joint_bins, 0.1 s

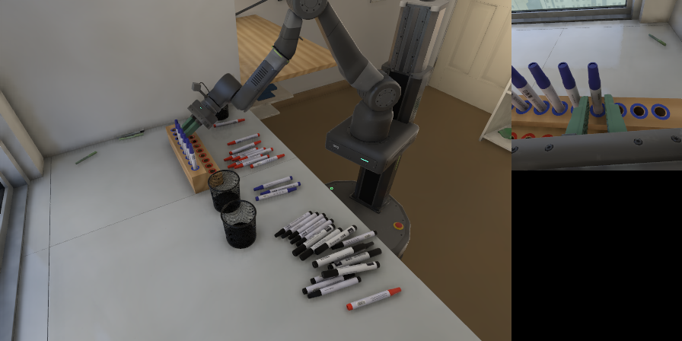R joints 35 48 89 -54 -25 39, 663 -380 924, 85 -18 -50, -20 -98 1, 20. Torso joints 397. Base. Camera 1084 435 1503, -51 -56 -65, -71 70 -4

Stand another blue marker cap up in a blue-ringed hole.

126 122 133 130 134 128 47 128 128 128 128
